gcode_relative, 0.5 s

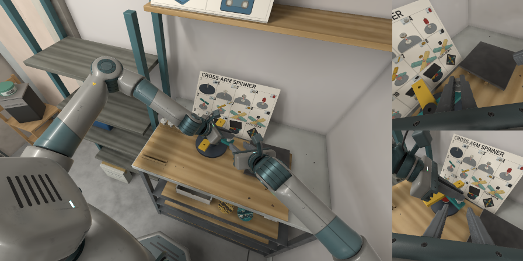R 587 -182 226, 62 49 -62, 62 -79 0, 46. L 680 -118 159, 62 -46 -63, -60 -80 0, 12. Camera 119 -233 851, 56 29 -77, 48 -88 2

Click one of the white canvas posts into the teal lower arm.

T1 G91 G1 X-0.4 Y1.1 Z0.4
T2 G91 G1 X-0.8 Y0.7 Z1.3 A-0.2 B-0.3 C0.1 S0.0
